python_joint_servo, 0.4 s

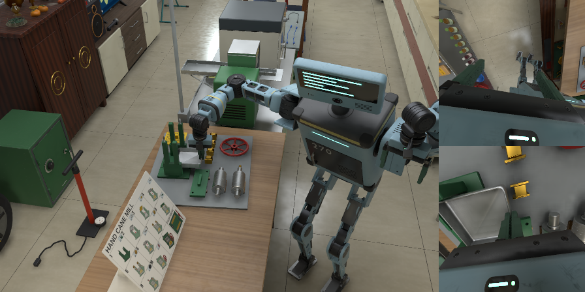R joints 130 100 -114 107 85 -81 -26, 338 -571 84, -1 0 -100, -56 83 0, 2. L joints 21 130 42 102 -41 107 -142, 348 333 494, 0 0 -100, 0 -100 0, 110. Torso joints 410. Base. Camera 1457 558 1390, -58 -53 -62, -65 76 -3
right.servo_j([2.269, 1.746, -1.982, 1.872, 1.479, -1.422, -0.456])
right.gripper.move(0.002)
left.servo_j([0.359, 2.274, 0.739, 1.777, -0.719, 1.869, -2.485])
left.gripper.move(0.110)
torso.move(0.410)
base.move(0.000, 0.000, 0.000)

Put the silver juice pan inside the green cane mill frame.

right.servo_j([2.213, 1.609, -2.011, 1.577, 1.555, -1.317, -0.623])
right.gripper.move(0.000)
